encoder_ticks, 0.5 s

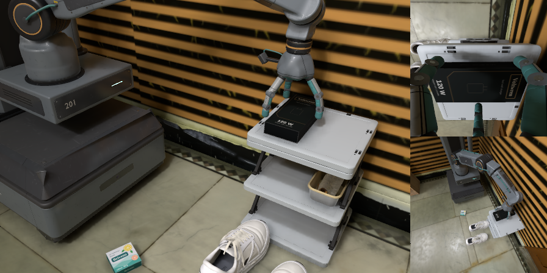R joints -22 65 46 -23 80 -60, 686 258 374, 0 0 -100, 50 87 0, 137, tips 0 -76 146, 67 38 146, -66 38 147. Torso joints 16. Camera 967 -556 794, -48 70 -53, 83 56 0
1793,2793,2577,1786,2963,1361,137,0,-76,146,67,38,146,-66,38,147,16

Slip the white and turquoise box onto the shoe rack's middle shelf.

1871,2607,2898,1899,2793,1401,110,0,-63,147,55,32,146,-54,31,147,16
